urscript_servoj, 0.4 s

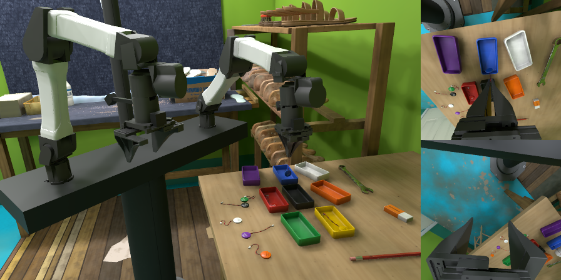R joints 21 9 98 73 90 20, 312 -187 163, 1 1 -100, -1 100 0, 75. L joints 18 51 50 72 90 -22, 510 169 91, 12 -5 -99, 65 76 4, 3. Camera 946 -594 449, -66 67 -34, 73 68 -5
servoj([0.3674, 0.1614, 1.7024, 1.2671, 1.5695, 0.3546]) # right
rq_move(0) # right
servoj([0.3174, 0.8934, 0.8653, 1.2563, 1.5645, -0.3905]) # left
rq_move(246) # left

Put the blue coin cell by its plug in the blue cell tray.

servoj([0.3111, 0.8768, 0.9787, 1.2186, 1.5645, -0.4027]) # left
rq_move(255) # left
